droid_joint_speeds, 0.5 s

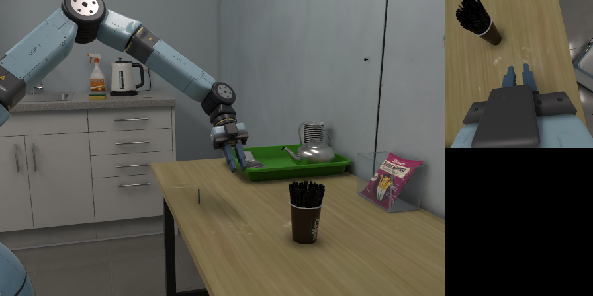R joints -90 49 -43 94 -13 51 113, 611 525 898, 52 -41 -75, -70 -70 -10, 19. Camera 1141 -512 1217, -48 85 -22, 87 49 0

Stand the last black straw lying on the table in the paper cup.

[0.16, -0.25, 0.36, 0.18, 0.47, -0.11, -0.08, 0.77]
